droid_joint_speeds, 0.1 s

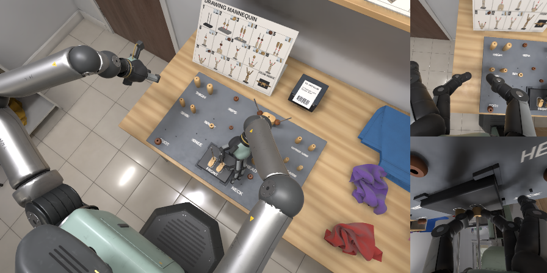R joints 104 4 -141 70 -42 72 -84, 486 -34 54, -64 24 -73, -36 -93 1, 11, tips 0 -18 144, 23 78 145, 0 11 146, -23 78 145. L joints 138 61 -123 113 -70 1 -131, 590 349 262, 50 -1 -87, -1 -100 0, 27, tips 0 23 145, 23 -102 129, 0 -21 147, -23 -102 129. Torso joints 651. Base. Camera 304 -163 1049, 22 25 -94, 55 -83 -9

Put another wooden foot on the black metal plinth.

[0.05, -0.35, -0.32, -0.21, 0.09, 0.28, -0.21, 1.00, 0.000, 0.000, 0.000, 0.000, 0.000, 0.000, 0.000, 0.000, 0.000, 0.000, 0.000, 0.000, 0.00, 0.01, 0.00, 0.00, 0.00, 0.00, 0.00, 0.78, 0.000, 0.000, 0.000, 0.000, 0.000, 0.000, 0.000, 0.000, 0.000, 0.000, 0.000, 0.000, 0.000, 0.000, 0.000, 0.00]
